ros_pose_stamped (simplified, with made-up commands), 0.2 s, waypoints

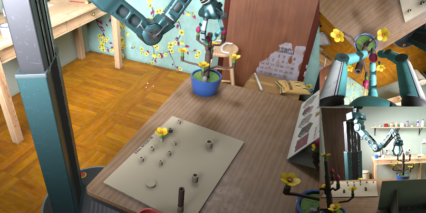R 563 151 302, 0 0 -100, -99 13 0, 29, tips 0 -23 152, 20 11 152, -20 12 152. Base. Camera 248 -1156 824, 7 83 -55, 100 -8 0
pose: {position: {x: 0.5633, y: 0.1511, z: 0.3016}, orientation: {x: -0.660, y: 0.751, z: 0.001, w: 0.000}}
gripper: {position: 0.0294}
thumb: {thumb_x: 0.0000, thumb_y: -0.0230, thumb_z: 0.1518}
index: {index_x: 0.0198, index_y: 0.0114, index_z: 0.1519}
middle: {middle_x: -0.0201, middle_y: 0.0116, middle_z: 0.1525}
base: {forward: 0.0000, left: 0.0000, turn_left: 0.000}

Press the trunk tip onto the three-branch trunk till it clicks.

pose: {position: {x: 0.5633, y: 0.1512, z: 0.3085}, orientation: {x: -0.656, y: 0.755, z: 0.000, w: -0.001}}
gripper: {position: 0.0319}
thumb: {thumb_x: 0.0000, thumb_y: -0.0240, thumb_z: 0.1520}
index: {index_x: 0.0207, index_y: 0.0126, index_z: 0.1521}
middle: {middle_x: -0.0214, middle_y: 0.0125, middle_z: 0.1527}
